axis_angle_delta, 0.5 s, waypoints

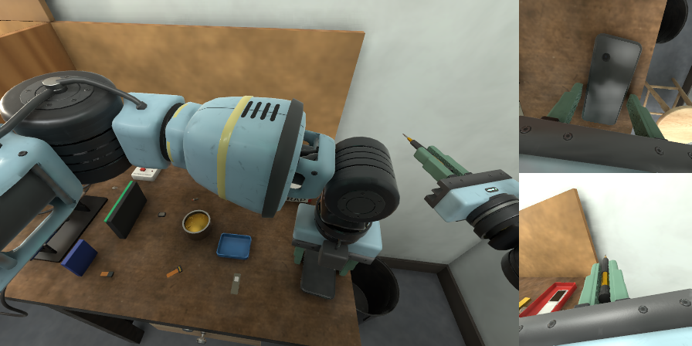R 586 -248 145, 94 34 0, 34 -94 -1, 12. L 417 -71 25, 0 0 -100, -13 -99 0, 66. Base. Head 8 45. Camera 236 11 411, 70 10 -71, 14 -99 0

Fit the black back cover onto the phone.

right rotation: -0.26 0.64 -0.73 0.2; gripper: 0.0
left position: 1.1 -0.1 1.0
base: 0.0 0.0 0.0
